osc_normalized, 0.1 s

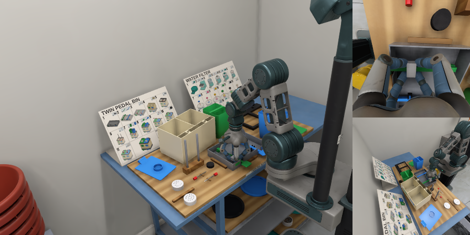R 383 116 43, 1 2 -100, 74 -67 0, 29, tips 0 -24 155, 26 0 156, 0 24 156, -25 0 156. Base. Camera -431 1003 926, 72 -50 -48, -61 -79 -10

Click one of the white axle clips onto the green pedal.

[0.000, 0.000, 0.028, 0.000, 0.000, 0.000, 0.82, 0.000, 0.000, 0.000, 0.000, 0.000, 0.000, 0.000, 0.000, 0.000, 0.000, 0.000, 0.000, 0.000, 0.000, 0.000]
